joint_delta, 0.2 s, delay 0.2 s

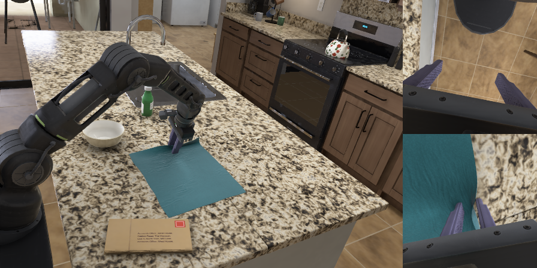R joints 80 26 15 81 7 50 11, 320 -699 21, 34 3 -94, 94 6 34, 27. L joints -64 24 -24 97 -6 74 43, 387 -59 214, 0 0 -100, 0 100 0, 110. Torso joints 579. Camera -646 -221 697, 74 -46 -49, -46 -88 13

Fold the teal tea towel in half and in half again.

R358537418422333583671490 L500500500499500501500500
